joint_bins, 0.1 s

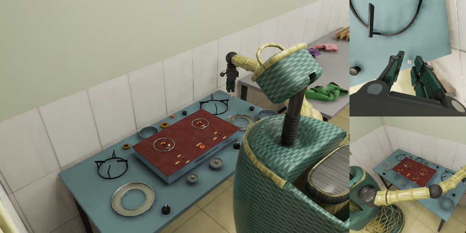R joints 90 47 84 40 -85 -86 -63, 921 -669 84, -1 1 -100, 83 -56 -1, 28. Torso joints 606. Base. Camera -328 695 1080, 68 -47 -56, -60 -80 -6

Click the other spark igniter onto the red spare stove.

127 127 128 127 128 129 127 64 128 128 128 128
